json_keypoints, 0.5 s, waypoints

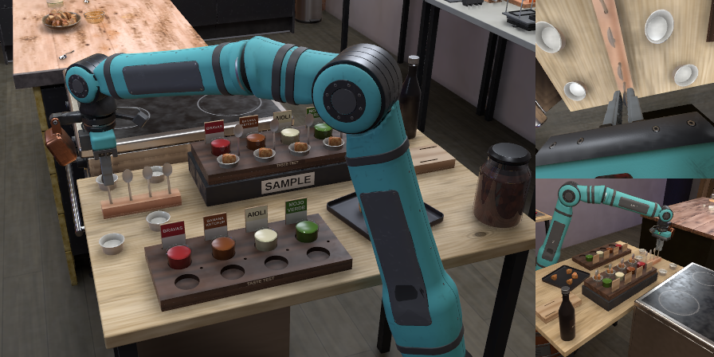R 639 458 902, 0 0 -100, -99 11 0, 10. Camera -599 651 1587, 79 -36 -50, -42 -91 0
{"arm": {"points": [639.8, 458.7, 1022.5, 654.5, 456.9, 902.4, 624.3, 460.1, 902.5]}}

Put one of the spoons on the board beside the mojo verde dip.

{"arm": {"points": [640.1, 458.8, 1034.6, 650.4, 457.3, 914.6, 628.8, 459.6, 914.7]}}
